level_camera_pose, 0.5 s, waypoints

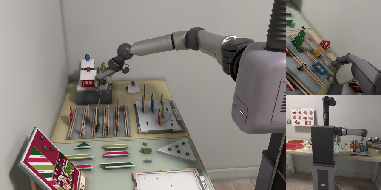R -163 513 1106, 0 100 0, -100 0 -9, 14, tips 13 26 104, 20 53 105, 5 53 105, -8 34 55. Base. Camera 614, 1 43 90, 100 -1 0
R459628527500600500400500491014t500500500i500500500m500500500r500500500 B500500500

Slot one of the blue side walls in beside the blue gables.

R453633524500600500401500490014t500499500m499500500
